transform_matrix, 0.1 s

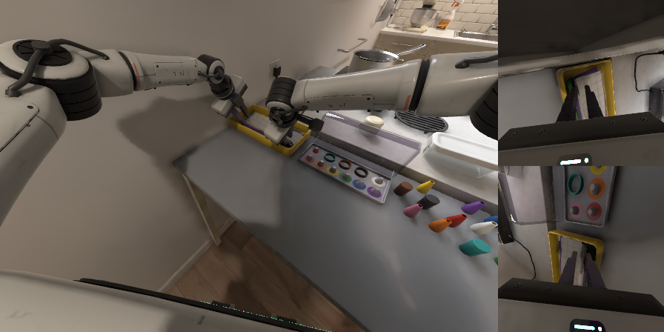R 636 -35 51, 55 -15 -82, -68 50 -54, 21. L 737 136 52, 49 -25 -84, 71 -44 55, 20. Base. Head 10 48. Camera 148 14 425, 66 12 -74, 17 -98 0
right matrix: -0.492 -0.676 0.549 0.636 -0.853 0.500 -0.149 -0.035 -0.174 -0.541 -0.823 0.051; gripper: 0.021
left matrix: 0.505 0.711 0.490 0.737 0.863 -0.440 -0.249 0.136 0.038 0.548 -0.835 0.052; gripper: 0.020
base: 0.000 0.000 0.000
head: 0.175 0.838

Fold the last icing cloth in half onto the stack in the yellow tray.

right matrix: -0.492 -0.676 0.548 0.636 -0.853 0.500 -0.149 -0.035 -0.173 -0.541 -0.823 0.051; gripper: 0.020
left matrix: 0.504 0.711 0.490 0.736 0.863 -0.441 -0.248 0.136 0.039 0.548 -0.836 0.052
